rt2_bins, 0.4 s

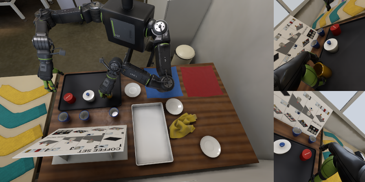R 541 -219 162, 1 1 -100, 97 26 1, 96, tips 15 -12 123, 24 105 125, 6 106 125, -10 40 66, -21 39 60. L 448 46 77, -1 1 -100, -97 26 1, 40, tips 15 -16 124, 24 -71 125, 7 -72 125, -10 -43 56, -22 -42 51. Base. Camera 690 359 802, -41 -18 -90, -42 91 1

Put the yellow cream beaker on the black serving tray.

0 128 129 128 128 128 128 0 128 128 128 128 128 128 128 128 128 128 128 128 128 128 128 129 129 128 128 128 128 188 128 128 128 128 128 128 128 128 128 128 128 128 128 128 128 128 128 128
